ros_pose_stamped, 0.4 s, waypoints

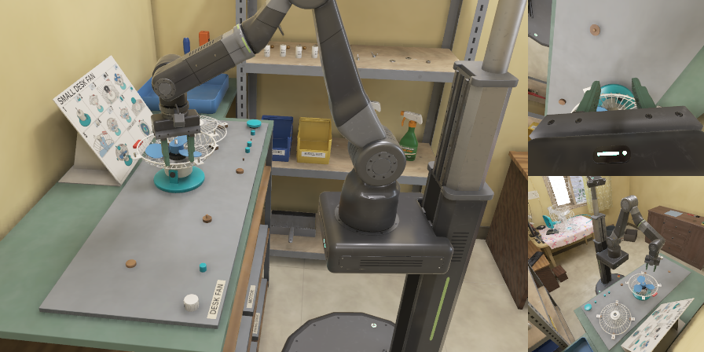R 545 -58 1012, 0 -1 -100, 93 36 0, 51. Base. Camera 338 989 1578, -1 -86 -51, -100 0 1
pose: {position: {x: 0.5445, y: -0.0576, z: 1.0119}, orientation: {x: 0.564, y: 0.826, z: -0.005, w: 0.004}}
gripper: {position: 0.0510}
base: {forward: 0.0000, left: 0.0000, turn_left: 0.000}

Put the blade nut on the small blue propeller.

pose: {position: {x: 0.5118, y: 0.1025, z: 0.9828}, orientation: {x: 0.564, y: 0.826, z: 0.000, w: 0.003}}
gripper: {position: 0.0460}
base: {forward: 0.0000, left: -0.0001, turn_left: 0.000}
